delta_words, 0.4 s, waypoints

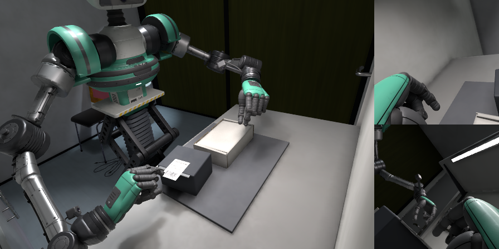R -116 371 401, 72 44 54, 24 -88 40, 17, tips 15 24 124, 15 69 125, 7 43 75, -10 40 66, -21 39 60. L 138 319 581, -29 87 -39, -10 37 92, 21, tips 15 -22 124, 15 -71 125, 7 -44 74, -10 -40 66, -22 -39 60. Base. Camera 1321, -5 47 88, 99 11 0

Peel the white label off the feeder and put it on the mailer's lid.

R right 2 tipaway 0t501500499i499500499m500500500r500500500l500500500 L right 1 down 1 open 1t500500500i500500500m500500500r500499499l500500500 B500500500
